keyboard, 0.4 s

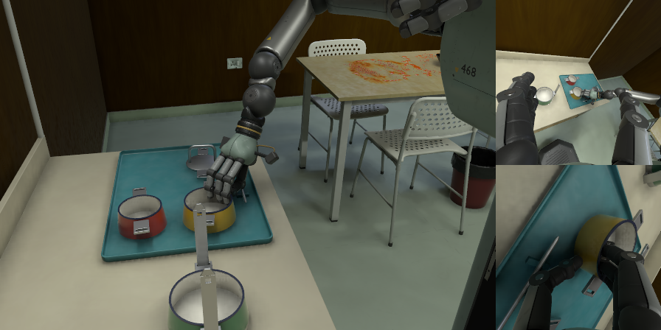R -53 538 828, -33 82 -47, -47 -57 -67, 3, tips 0 -2 139, 23 24 146, 0 19 145, -23 27 146. L 164 33 476, -80 42 42, 26 -37 89, 126, tips 0 76 145, 23 -74 147, 0 -74 147, -23 -74 147. Base. Camera 565, 0 48 88, 100 0 0

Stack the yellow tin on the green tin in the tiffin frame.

R> r7 x3
